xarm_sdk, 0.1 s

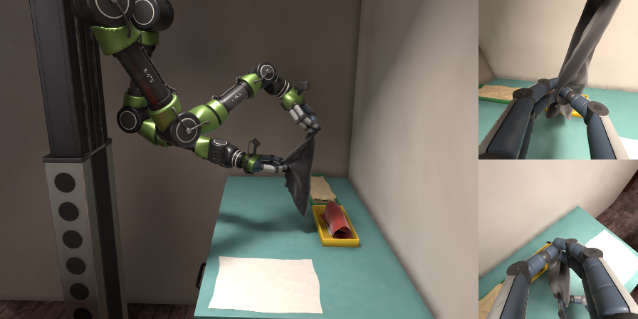R 626 87 1215, 57 -41 -71, -58 -81 0, 0, tips 0 -8 146, 12 2 146, -12 2 147. L 537 150 1060, 96 23 -17, 21 -97 -13, 0, tips 0 7 146, 12 -4 148, -12 -3 147. Base. Camera 460 -1223 1491, -6 96 -28, 100 6 -1
right.set_servo_cartesian([626.0, 87.2, 1214.8, 180.0, -44.4, -35.5])
right.set_gripper_position(0)
right.move_thumb(0.0, -8.0, 145.8)
right.move_index(11.5, 1.5, 146.3)
right.move_middle(-11.5, 2.4, 146.8)
left.set_servo_cartesian([536.9, 150.3, 1060.1, -143.3, -77.9, -24.0])
left.set_gripper_position(0)
left.move_thumb(0.0, 6.5, 145.7)
left.move_index(11.5, -4.0, 147.6)
left.move_middle(-11.5, -3.0, 147.5)
base.move(0.0, 0.0, 0.0)

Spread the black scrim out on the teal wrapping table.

right.set_servo_cartesian([626.1, 75.6, 1209.6, 179.9, -41.0, -34.5])
right.move_thumb(0.0, 17.0, 131.4)
right.move_index(11.5, -16.2, 136.6)
right.move_middle(-11.5, -16.2, 137.4)
left.set_servo_cartesian([536.0, 162.9, 1065.6, -123.9, -74.9, -47.3])
left.move_thumb(0.0, -17.7, 130.9)
left.move_index(11.5, 17.4, 136.0)
left.move_middle(-11.5, 17.9, 136.0)
base.move(-0.1, 0.0, 0.0)
